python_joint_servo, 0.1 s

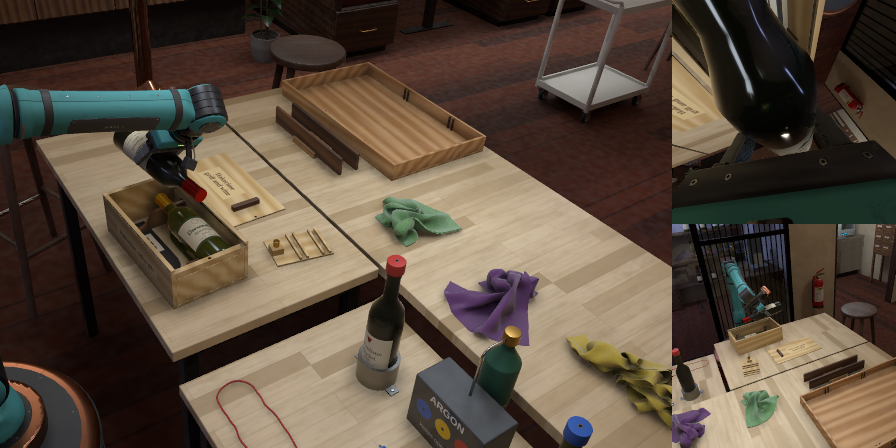R joints 18 -3 102 35 102 -98, 567 -32 217, -15 64 -75, -96 7 25, 72. Base. Camera -231 -1166 1063, 64 48 -60, 64 -76 9
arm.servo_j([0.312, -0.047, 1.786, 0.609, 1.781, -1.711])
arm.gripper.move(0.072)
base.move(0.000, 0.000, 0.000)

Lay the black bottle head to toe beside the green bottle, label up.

arm.servo_j([0.484, -0.109, 1.924, 0.807, 1.793, -1.856])
arm.gripper.move(0.062)
